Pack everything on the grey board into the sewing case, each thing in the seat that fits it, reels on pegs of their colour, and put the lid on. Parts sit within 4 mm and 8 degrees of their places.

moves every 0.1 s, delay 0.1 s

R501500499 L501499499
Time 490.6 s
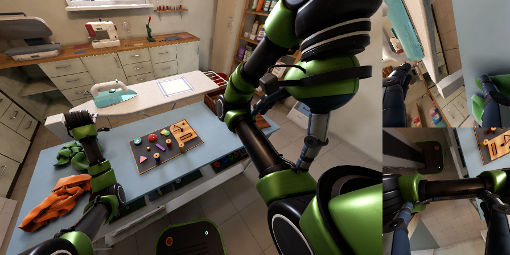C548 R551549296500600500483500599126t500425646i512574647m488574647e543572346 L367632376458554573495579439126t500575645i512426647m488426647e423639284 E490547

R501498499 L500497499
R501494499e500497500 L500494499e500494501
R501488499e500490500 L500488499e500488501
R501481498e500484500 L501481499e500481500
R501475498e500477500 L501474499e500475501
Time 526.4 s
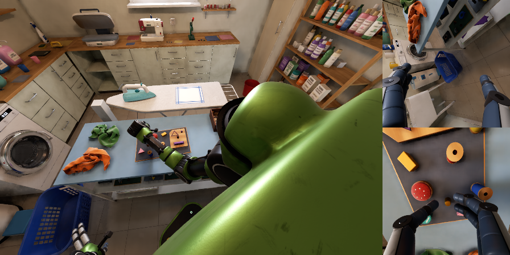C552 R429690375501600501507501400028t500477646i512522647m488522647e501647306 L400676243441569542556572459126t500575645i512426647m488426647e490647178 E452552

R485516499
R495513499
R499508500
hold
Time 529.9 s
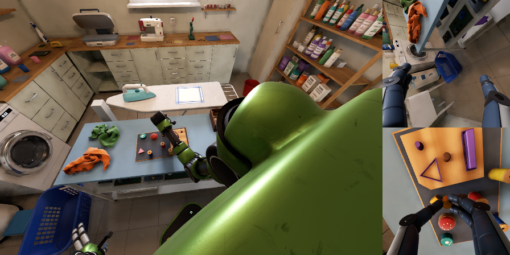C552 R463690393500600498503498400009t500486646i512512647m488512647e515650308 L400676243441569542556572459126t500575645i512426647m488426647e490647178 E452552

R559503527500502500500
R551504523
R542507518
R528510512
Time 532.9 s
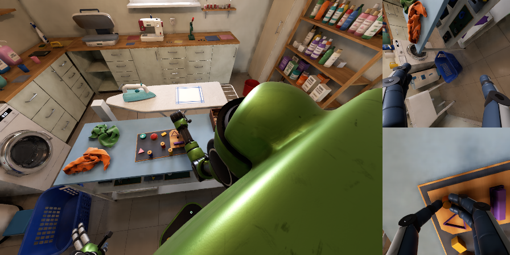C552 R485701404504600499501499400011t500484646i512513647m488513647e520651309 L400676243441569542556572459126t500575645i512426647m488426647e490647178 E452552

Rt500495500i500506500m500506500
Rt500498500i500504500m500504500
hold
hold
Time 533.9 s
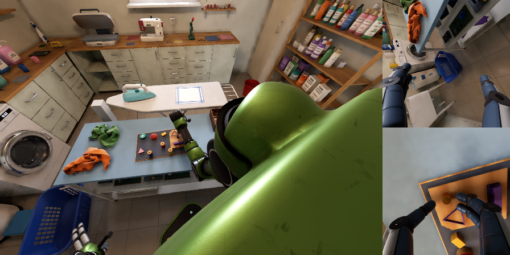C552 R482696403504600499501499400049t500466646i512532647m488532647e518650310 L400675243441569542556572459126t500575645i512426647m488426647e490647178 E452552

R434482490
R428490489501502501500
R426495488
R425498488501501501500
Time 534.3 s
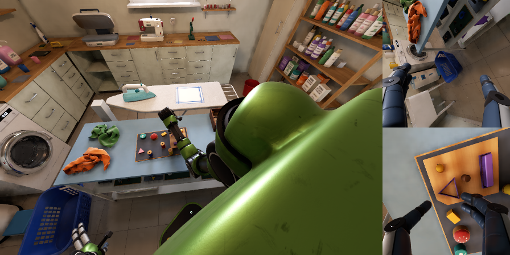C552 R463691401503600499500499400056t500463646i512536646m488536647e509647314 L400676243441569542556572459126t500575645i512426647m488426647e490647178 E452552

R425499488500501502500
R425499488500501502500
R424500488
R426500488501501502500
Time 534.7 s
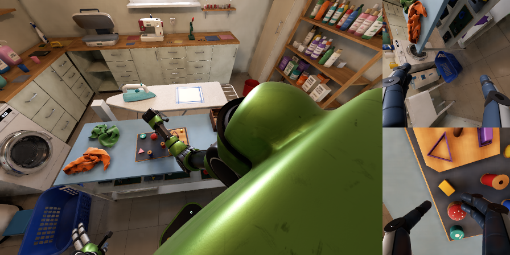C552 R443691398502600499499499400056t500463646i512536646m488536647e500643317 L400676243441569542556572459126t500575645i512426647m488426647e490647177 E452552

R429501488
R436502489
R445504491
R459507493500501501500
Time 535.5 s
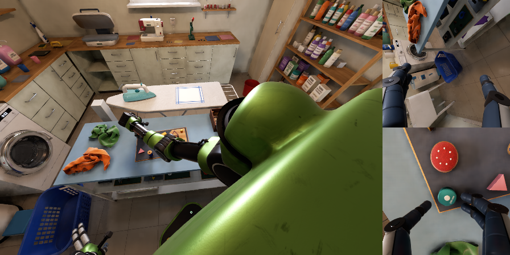C552 R411695393501600500497500400056t500463646i512536646m488536647e479626324 L400676243441569542556572459126t500575645i512426647m488426647e490647177 E452552

R500502499
R501501499
hold
hold
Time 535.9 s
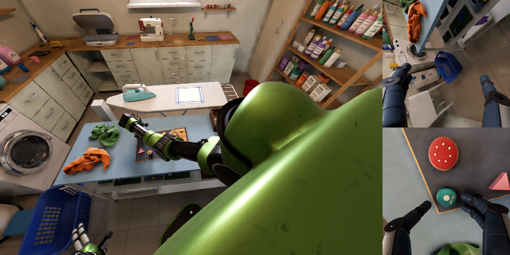C552 R410696393500600500497500400056t500463646i512536646m488536647e478626324 L400676243441569542556572459126t500575645i512426647m488426647e490647177 E452552

R501507500
R501515500t500504500i500496500m500495500
R501521500t500512500i500488500m500488500
R501521499t500512500m500488500
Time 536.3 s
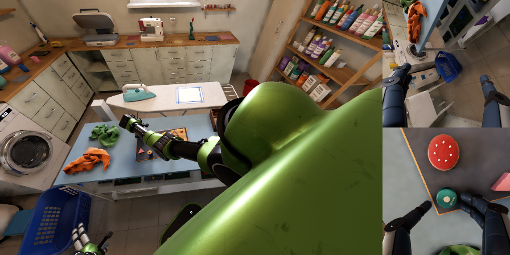C552 R410699393500600500497500400053t500464646i512535646m488534647e477625324 L400676243441569542556572459126t500575645i512426647m488426647e490647177 E452552

R501515499t500503499i500498500m500498499
Rt500505498i500496499m500495498
Rt500506498m500494498
Rt500508499i500494499
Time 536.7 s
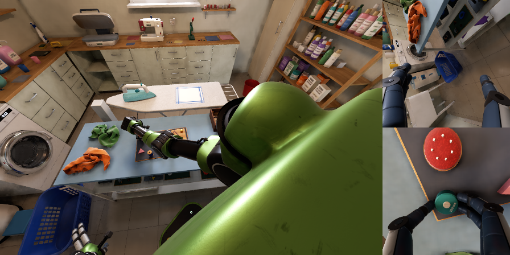C552 R410703393500600500497500400040t500471645i512528646m488528646e476623326 L400676243441569542556572459126t500575645i512426647m488426647e490647178 E452552

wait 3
R503488500
R505475501
R514457504501502500500
R525445507501504500500
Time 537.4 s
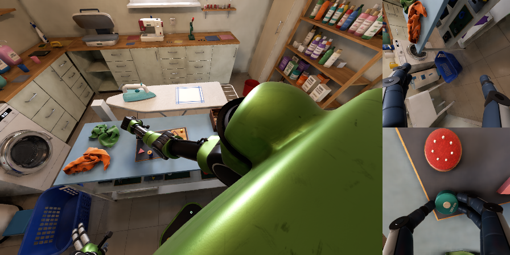C552 R411701393500600500497500400039t500472645i512528646m488528646e477624325 L400676243441569542556572459126t500575645i512426647m488426647e490647177 E452552

R541444510500506500500
R554450514500508500500
R564461517499510500500
R571471520499511500500
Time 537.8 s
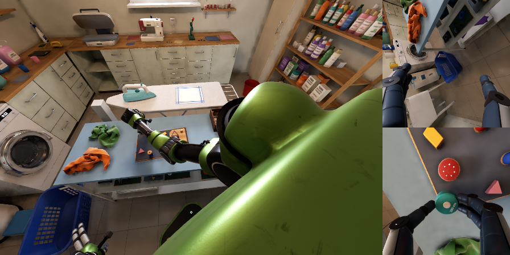C552 R420686396500600501492501400039t500472645i512528646m488528646e485632323 L400676243441569542556572459126t500575645i512426647m488426647e490647177 E452552

R575480521499512500500
R577487522500512500500
R578493522500512499500
R578496522500512499500
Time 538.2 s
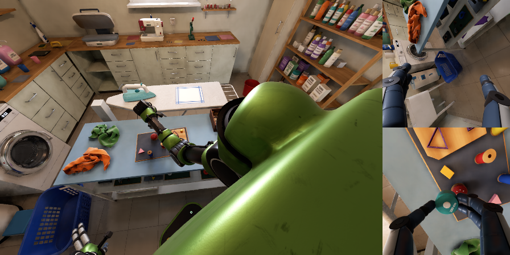C552 R441678402499600500480500402039t500472645i512528646m488528646e496638322 L400676243441569542556572459126t500575645i512426647m488426647e490647177 E452552

R577498522500512499500
R577499522500513500500
R577499522500513500500
R577500522500513499500
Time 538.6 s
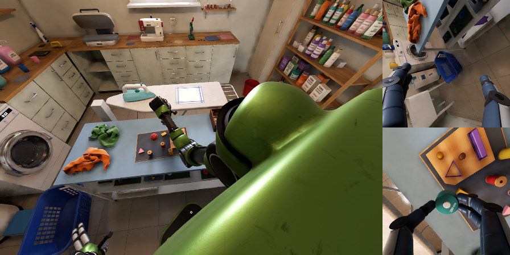C552 R464677410499600500468500405039t500472645i512528646m488528646e506642323 L400675243441569542556572459126t500575645i512426647m488426647e490647177 E452552

R577499522500512499500
R577499522500512499500
R577499521500512500500
R577499521500512500500
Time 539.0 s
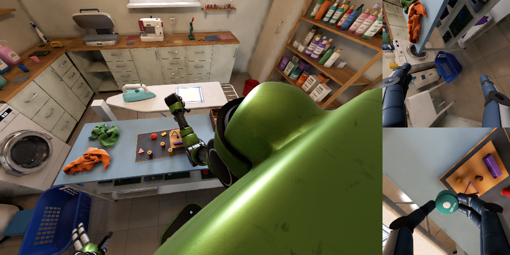C552 R490678417500600500454500411039t500472645i512528646m488528646e516644325 L400675243441569542556572459126t500575645i512426647m488426647e490647177 E452552

R577499521500512500500
R577499522501512499500
R577499522501512499500
R577499521501513499500
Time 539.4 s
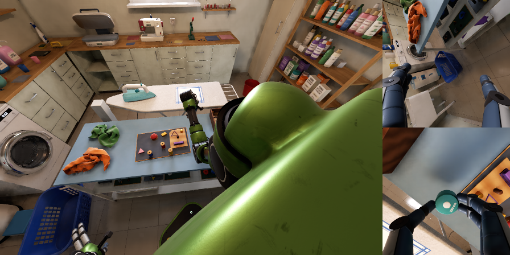C552 R511678423499600500445499417039t500472645i512528646m488528646e521643327 L400675243441569542556572459126t500575645i512426647m488426647e490647177 E452552

R577499521500513499500
R577500521500513500500
R577502521500512500500
R577505522501512500500
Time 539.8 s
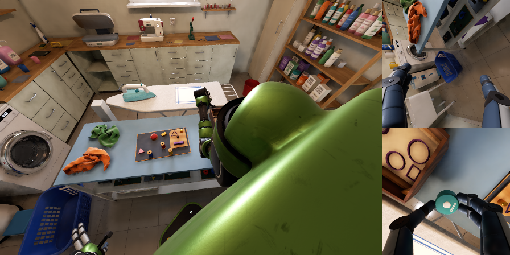C552 R534678430500600500434499425039t500472645i512528646m488528646e529641333 L400675243441569542556572459126t500575645i512426647m488426647e490647177 E452552

R576510521501512499500
R574516520501512499500
R568525518500511499500
R559533516500509500500
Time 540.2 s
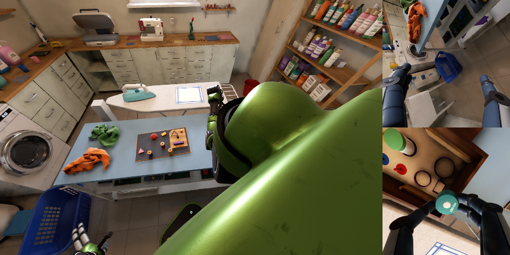C552 R557681437499600500425499434039t500472645i512528646m488528646e537636340 L400675243441569542556572459126t500575645i512426647m488426647e489647177 E452552

R544539511501507500500
R529540507
R516535503
R506527501501501499500
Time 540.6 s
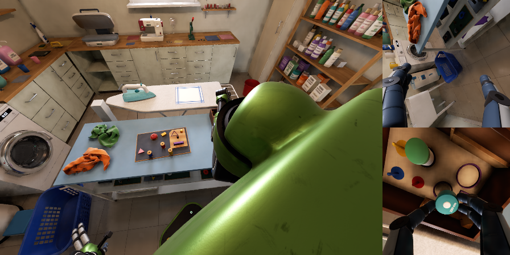C552 R573693442499600500420499440039t500472645i512528646m488528646e544629347 L400675243441569542556572459126t500575645i512426647m488426647e489647177 E452552

R502517499
R501510499
hold
hold
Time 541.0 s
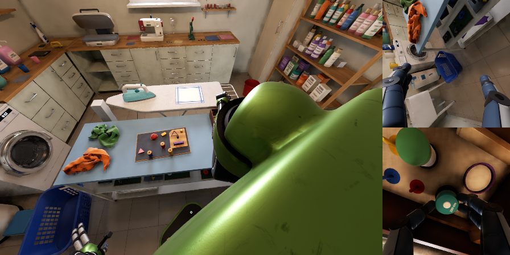C552 R574699442500600500419500441039t500472645i512528646m488528646e544628348 L400676243441569542556572459126t500575645i512426647m488426647e489647177 E452552

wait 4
R499499498
hold
R499498498
hold
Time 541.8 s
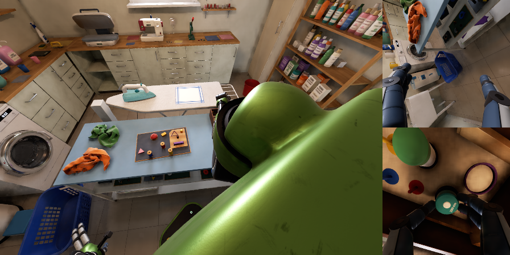C552 R574700442500600500419500441039t500472645i512528646m488528646e544628348 L400675243441569542556572459126t500575645i512426647m488426647e489647177 E452552

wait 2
R500502498
R500505498501500500500
R500506499i500494499m500495500
R500505499
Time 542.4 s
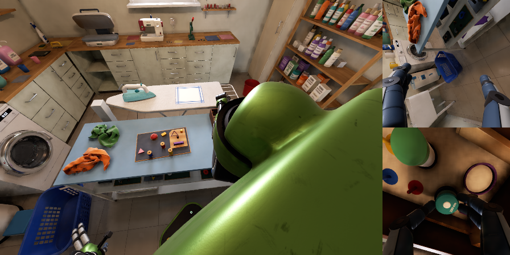C552 R574700442500600500419500441039t500472645i512528646m488528646e544628348 L400675243441569542556572459126t500575645i512426647m488426647e489647177 E452552

R500503499501500500500
R499502497
R500501497
R501501497
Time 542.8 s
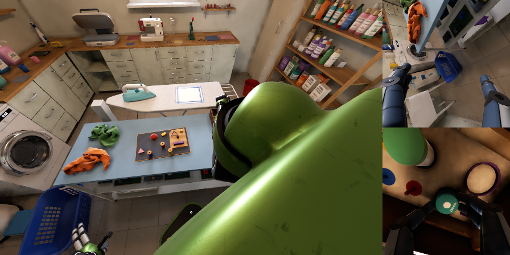C552 R574702442500600501419501441039t500472645i512528647m488528647e544628347 L400675243441569542556572459126t500575645i512426647m488426647e489647177 E452552

hold
R501500499t500505499i500496499m500496499
R500500499t500502500i500499500m500499500
Rt500499500i500501500m500501500
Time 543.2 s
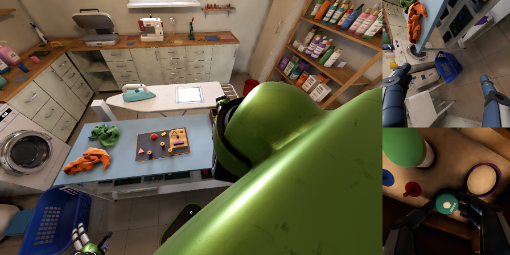C552 R574703442500600501419501441039t500472646i512528647m488528647e544628347 L400675243441569542556572459126t500575645i512426647m488426647e489647177 E452552

Rt500498500i500502500m500502500
Rt500497500i500503500m500504500
Rt500496500i500504500m500505500
Rt500496500
